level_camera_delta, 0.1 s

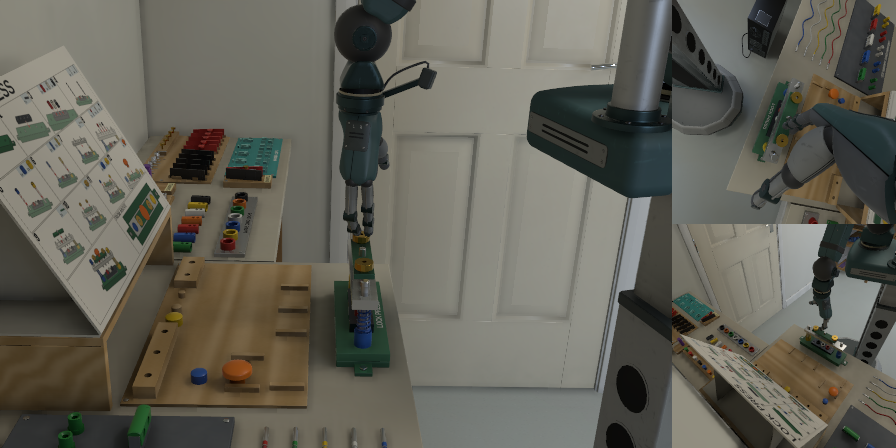R 64 377 1061, 21 80 56, -28 60 -75, 96, tips 15 -12 123, 23 104 125, 6 106 125. Base. Camera 558, 1 37 93, 100 -3 0

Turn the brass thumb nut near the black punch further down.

R478500510500441500500i500502500m500499500 B500500500
